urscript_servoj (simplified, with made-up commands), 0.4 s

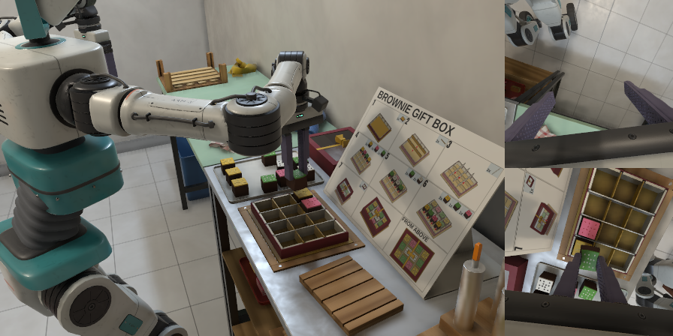R joints 85 74 -83 105 -91 92 139, 423 -395 104, 0 0 -100, -95 31 0, 29. L joints 104 70 -76 125 -70 108 -120, 330 291 237, 0 0 -100, 0 100 0, 128. Torso joints 335. Base. Camera -307 -999 620, 62 64 -47, 69 -72 -8
right: servoj([1.4841, 1.2899, -1.4568, 1.8367, -1.5878, 1.6025, 2.4273])
right: rq_move(197)
left: servoj([1.8100, 1.2162, -1.3298, 2.1875, -1.2169, 1.8927, -2.1015])
left: rq_move(0)
set_torso([0.335])
set_base([0.000, 0.000, 0.0000])

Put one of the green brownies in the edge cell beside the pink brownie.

right: servoj([1.4366, 1.4574, -1.4459, 1.7753, -1.5911, 1.5651, 2.3485])
right: rq_move(198)
set_base([0.000, 0.000, -0.0001])
